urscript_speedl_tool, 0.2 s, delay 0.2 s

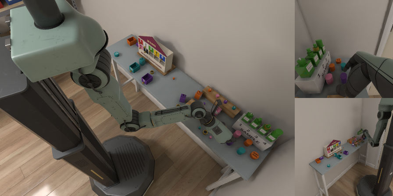R 422 926 375, 57 79 24, 40 -1 -92, 32, tips 19 21 148, 20 91 150, 8 53 90, -14 49 80. Base. Camera 1008, -2 83 55, 100 2 0

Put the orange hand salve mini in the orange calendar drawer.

speedl(in_tool([0.065, 0.217, 0.054, 0.05, -0.18, -0.08]), a=5)
rq_move(186)
set_thumb([0.000, 0.000, 0.000])
set_index([0.000, 0.000, 0.000])
set_middle([0.000, 0.000, 0.000])
set_ring([0.000, 0.000, 0.000])
set_base([0.000, 0.000, 0.00])
